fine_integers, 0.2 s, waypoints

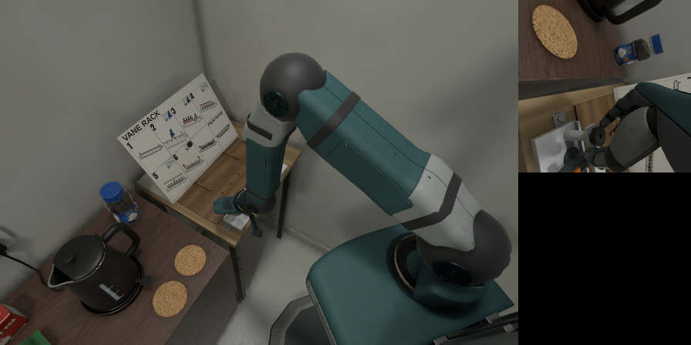R 464 281 80, 38 -20 -91, 41 91 -3, 20, tips 15 22 124, 15 71 125, 6 44 74. Base. Camera -9 342 878, 59 -20 -79, -32 -95 0
46426,28071,7992,5549,26575,-1624,2024,1522,2214,12414,1515,7119,12549,635,4355,7416,0,0,0

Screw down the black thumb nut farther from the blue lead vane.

46422,28067,7992,5558,26567,-1634,1286,1522,2714,12414,1515,6619,12549,629,4356,7446,8,0,-2
